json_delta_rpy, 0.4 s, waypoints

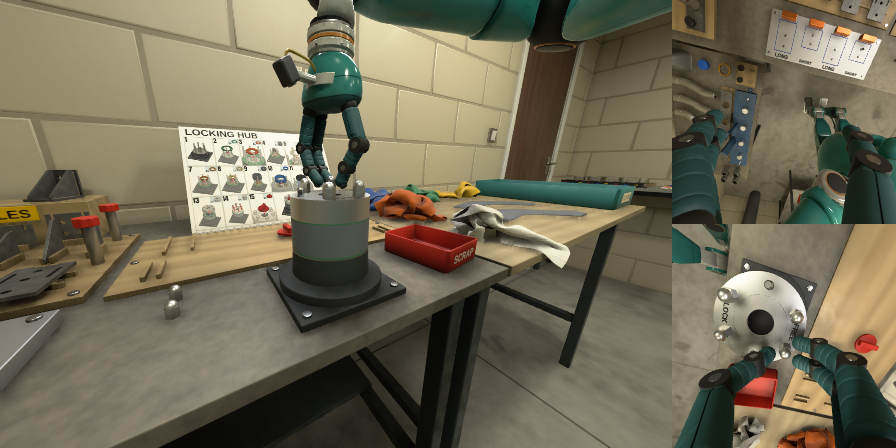R 435 -270 1001, 0 0 -100, 99 17 0, 18, tips 0 -18 146, 12 17 146, -12 16 146. L 339 403 1263, 0 0 -100, 0 -100 0, 126, tips 0 75 145, 12 -74 147, -12 -74 147. Base. Head -40 15. Camera 175 -60 1018, 74 -62 -26, -64 -77 0

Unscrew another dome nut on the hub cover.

{"right": {"position": {"x": 0.7, "y": 2.1, "z": 0.0}, "rotation": {"roll": 0.5, "pitch": 0.0, "yaw": -53.6}, "grip": 0.15, "thumb": {"thumb_x": 0.0, "thumb_y": -0.3, "thumb_z": 0.0}, "index": {"index_x": 0.0, "index_y": 0.8, "index_z": 0.0}, "middle": {"middle_x": 0.0, "middle_y": 0.8, "middle_z": 0.0}}, "left": {"position": {"x": -0.4, "y": 0.1, "z": 0.9}, "rotation": {"roll": 0.0, "pitch": 0.2, "yaw": 0.0}}, "base": {"forward": 0.0, "left": 0.3, "turn_left": 0.0}}
